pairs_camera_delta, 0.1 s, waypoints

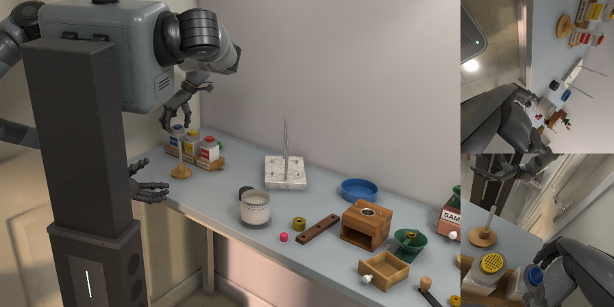R -196 -100 1793, -1 90 44, -86 22 -46, 54, tips 17 11 124, 27 82 125, 6 82 125, -13 40 66. L -215 64 1386, 93 -26 -27, -37 -70 -61, 96, tips 17 13 122, 29 -106 123, 6 -107 125, -18 -107 121. Base. Camera 818, 0 -90 -45

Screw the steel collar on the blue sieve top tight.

R: position x=+1 y=+0 z=+0 rotation rx=-0.1 ry=+0.2 rz=-0.1 grip=+1 thumb thumb_x=+0 thumb_y=+0 thumb_z=+0 index index_x=+0 index_y=+0 index_z=+0 middle middle_x=+0 middle_y=-1 middle_z=+0 ring ring_x=+0 ring_y=+0 ring_z=+0 | L: position x=+1 y=+0 z=+0 rotation rx=+0.2 ry=+0.3 rz=+0.0 | base forward=+0 left=+0 turn_left=+0.0
